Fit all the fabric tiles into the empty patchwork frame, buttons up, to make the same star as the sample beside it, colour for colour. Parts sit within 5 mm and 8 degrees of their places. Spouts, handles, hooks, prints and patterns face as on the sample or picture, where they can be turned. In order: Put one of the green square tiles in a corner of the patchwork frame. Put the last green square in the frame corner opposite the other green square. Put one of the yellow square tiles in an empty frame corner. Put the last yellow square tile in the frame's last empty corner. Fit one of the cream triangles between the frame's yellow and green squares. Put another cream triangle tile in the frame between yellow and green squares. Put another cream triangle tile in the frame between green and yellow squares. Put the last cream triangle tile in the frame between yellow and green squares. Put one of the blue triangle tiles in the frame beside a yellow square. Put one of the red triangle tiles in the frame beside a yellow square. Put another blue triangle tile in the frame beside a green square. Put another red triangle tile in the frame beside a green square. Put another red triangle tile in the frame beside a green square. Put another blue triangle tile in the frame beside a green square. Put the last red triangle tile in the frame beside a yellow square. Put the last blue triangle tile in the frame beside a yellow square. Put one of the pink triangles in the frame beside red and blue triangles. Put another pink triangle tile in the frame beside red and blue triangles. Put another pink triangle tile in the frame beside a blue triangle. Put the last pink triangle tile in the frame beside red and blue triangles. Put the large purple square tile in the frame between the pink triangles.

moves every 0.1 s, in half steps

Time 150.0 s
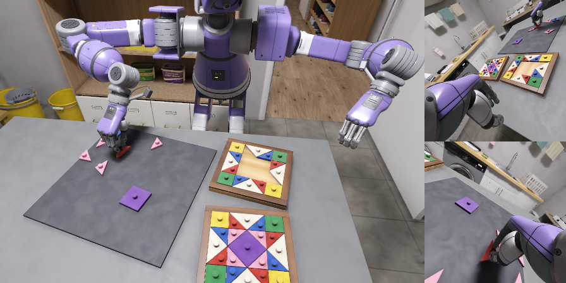C541 R426644405500600500460500409001t515536624i516560626m506544570r490540562e380586479 L594621391500600500573500568025t515473624i521433625m504433625r488433622e628598472

R559476489500478500500e512478464 Le500500500
R574492487500476500500
R587498486500476500500
R597500485500474500500
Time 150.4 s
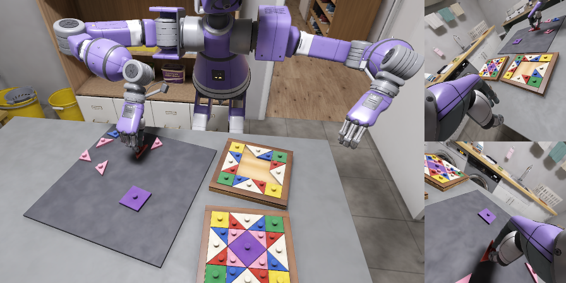C541 R441642403500600500475500403001t515536624i516560626m506544568r490541561e384582468 L594621391500600500573500568025t515473624i521433625m504433625r488433622e628598472

R599500487500474500500e539486423
R601500488501474498500e547484424
R600500491501474498500e553486427
R599500493501476498500e553488431
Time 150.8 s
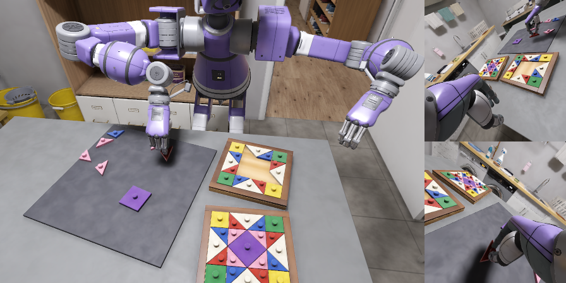C541 R465642400500600500496500400001t515536624i516560626m506544568r490541561e394579451 L594621391500600500573500568025t515473624i521433625m504433625r488433622e628598472

R600500496498476499500
R598500499498474499500
R600500504501474498500e563496444
R598500505501474498500e570494448
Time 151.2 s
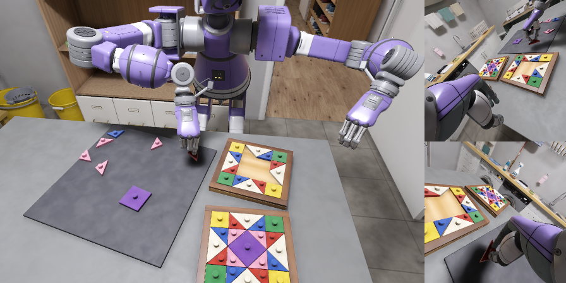C541 R487642401500600500515500401001t515536624i516560626m506544568r490541561e408578437 L594621391500600500573500568025t515473624i521433625m504433625r488433622e628598472

R599498508500474500500e573494451
R601500510500474500500e572498455
R598500514500476500500e570502461
R597500516499476498500e573502466
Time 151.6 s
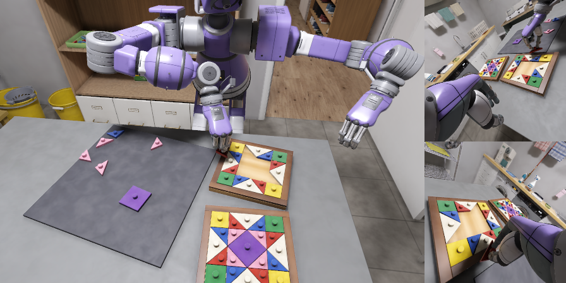C541 R506642403499600500532501405001t515536624i516560626m506544568r490541561e424577427 L594621391500600500573500568025t515473624i521433625m504433625r488433622e628598473

R589500516499474498500
R581500515500474500500
R565504511500476500500
R549508509501480498500
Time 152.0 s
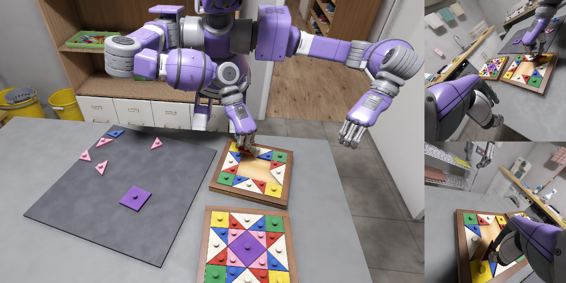C541 R524642406499600500549500413001t515536624i516560626m506544568r490541561e438578423 L594621391500600500573500568025t515473624i521433625m504433625r488433622e628598473

R529512506501486498500
R514514502500492500500
R506510502
hold
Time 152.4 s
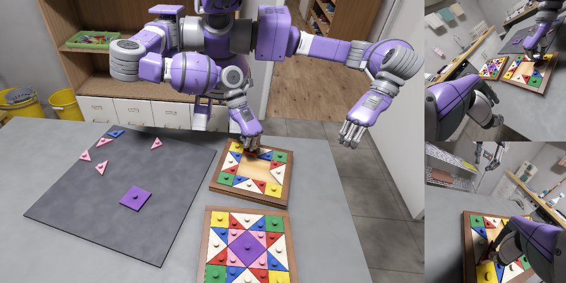C541 R528645407499600500555500417001t515536624i516560626m506544568r490541561e441580422 L594621391500600500573500568025t515473624i521433625m504433625r488433622e628598473

hold
hold
R498504499500496500500
R498510499e496496501
R500514500500498500500e504502499
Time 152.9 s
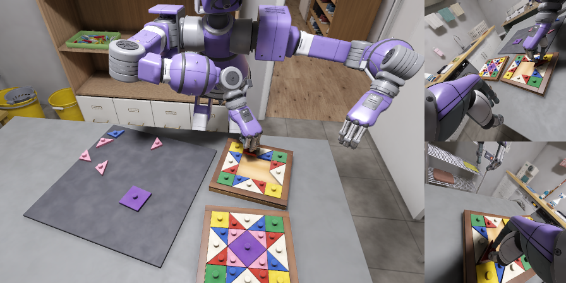C541 R528646407500600500557500418001t515536624i516560626m506544568r490541561e440580422 L594621391500600500573500568025t515473624i521433625m504433625r488433622e628598473

R502516501
R501512504
R498504508
hold
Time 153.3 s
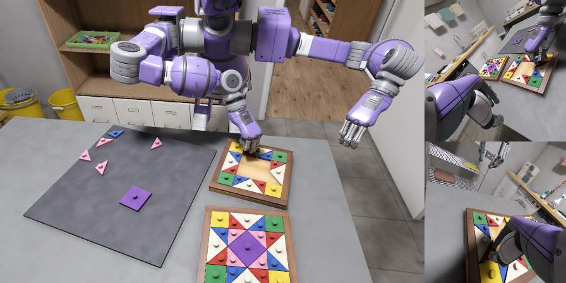C541 R528648408500600500557500418001t515536624i516560626m506544568r490541561e441582422 L594621391500600500573500568025t515473624i521433625m504433625r488433622e628598472

hold
R500500500
hold
Rt500504499
R500502500500498500500t500501500i500498500
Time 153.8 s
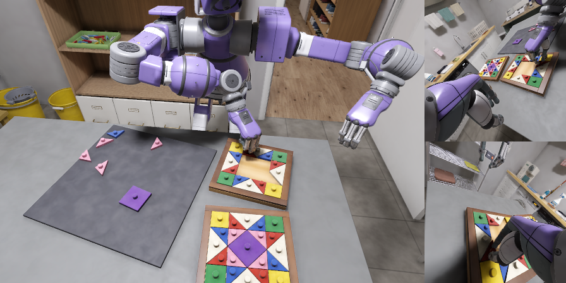C541 R528648408500600500557500418001t515536624i516560626m506544568r490541561e440582422 L594621391500600500573500568025t515473624i521433625m504433625r488433622e628598472

Rt500499500i500501500
R500502500t500499500i500502500
Rt500498500i500502500
Rt500498500i499503500
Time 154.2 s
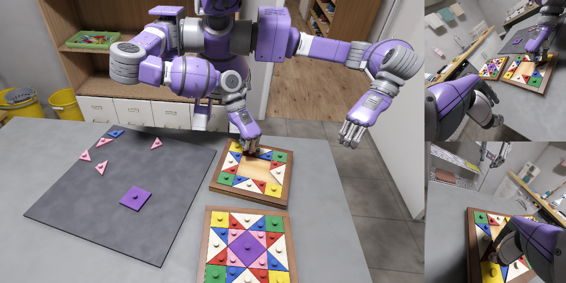C541 R528649408499600500558500418004t515534625i516562626m506544568r490541561e440582422 L594621391500600500573500568025t515473624i521433625m504433625r488433622e628598472

Rt500494500i499505500m500500501r500500501
Rt500494500m500500502r500499503
R500498500r500499504
R500486500m500500502
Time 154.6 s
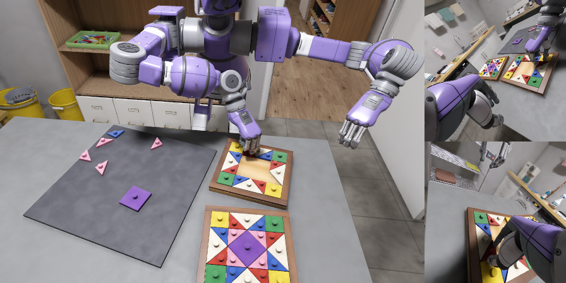C541 R528648408499600500558500418013t514528625i515566626m506544570r490540564e440582422 L594621391500600500573500568025t515473624i521433625m504433625r488433622e628598472

R496472501500498500500m500500502r500500502
R479472501500496500500m500500502
R462478502500492500500m500500502r500500501
R439486502500490500500m500500502e434484524
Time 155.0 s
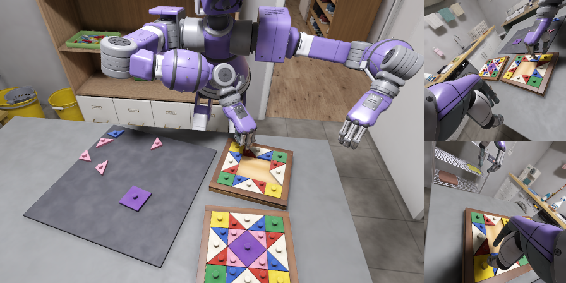C541 R522643409500600500561500421013t514527625i515567626m506544572r490540566e435579423 L594621391500600500573500568025t515473624i521433625m504433625r488433622e628598472

R422494504500488500500m500500502e417486534
R407500506500488500500e405492545
R401502507500488500500
R397500508502488501500
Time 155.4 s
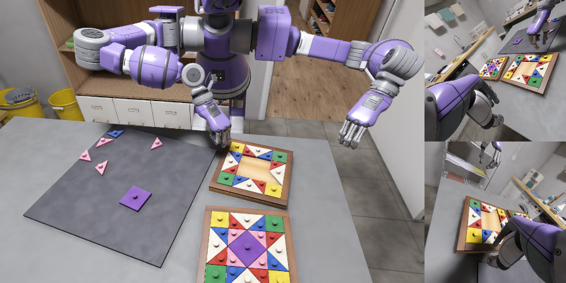C541 R504642409500600499567500426013t514527625i515567626m506544574r490540566e414577433 L594621390500600500573500568025t515473624i521433625m504433625r488433622e628598472

R400500509502488501500
R402500511500488500500e411498584
R401500513500488500500e420498590
R398500516502488501500e429502597
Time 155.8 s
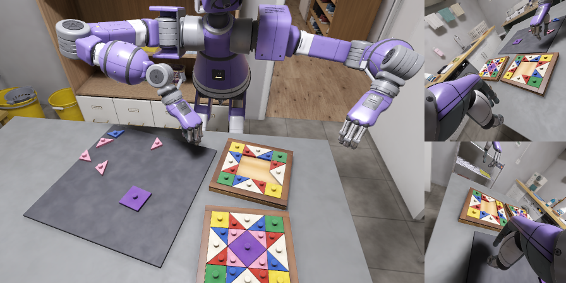C541 R479642412500600499575499433013t514527625i515567626m506544574r490540566e394577451 L594621390500600500573501568025t515473624i521433625m504433625r488433622e628598473

R398502516501488502500
R402502519499488502500
R401498521500488500500
R403500524502488501500
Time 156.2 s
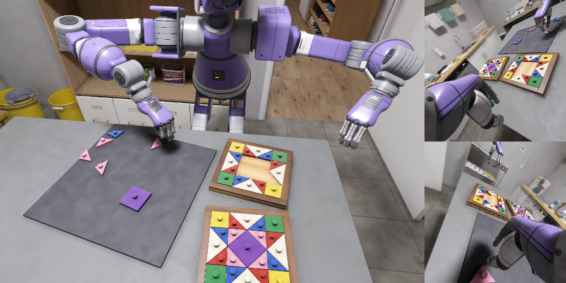C541 R457642417501600500580499440013t514527625i515567626m506544574r490540566e382582474 L594621391500600500573500568025t515473624i521433625m504433625r488433622e628598473

R404500526501486502500
R405500529499486502500
R401500529499488502500
R402502532501488502500
